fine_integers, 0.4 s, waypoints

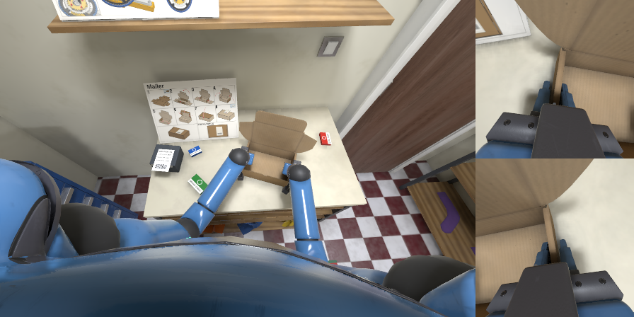R 532 -185 30, 54 -10 -84, -17 -99 1, 22. L 569 42 32, 54 -9 -84, -17 -99 0, 22. Base. Head 8 60. Camera 106 22 824, 49 6 -87, 14 -99 1
53243,-18502,2984,29461,-2464,8768,2211,56931,4232,3228,29592,-2479,8837,2186,0,0,0,1383,10483

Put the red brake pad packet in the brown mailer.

53116,-18412,3243,29423,-2489,9023,5011,56811,4132,3481,29461,-2450,8969,4989,-10,4,0,1368,10481
